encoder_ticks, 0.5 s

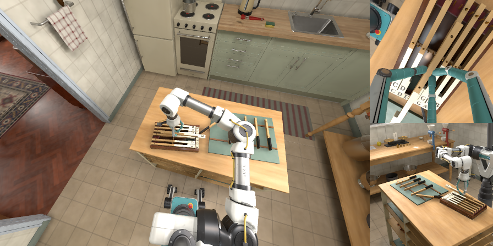R joints 110 8 -89 77 -79 99 -111, 535 99 108, -4 -5 -100, 100 0 -4, 6, tips 0 -15 199, 5 5 197, -5 5 197. Torso joints 225. Base. Camera 186 3 908, 47 5 -88, 10 -99 0
3300,2141,1035,2919,1144,3171,783,6,0,-15,199,5,5,197,-5,5,197,225,0,0,2048

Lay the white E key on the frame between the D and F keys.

3284,2042,1027,2845,1133,3152,792,11,0,10,189,1,-13,192,0,-13,191,225,0,0,2048
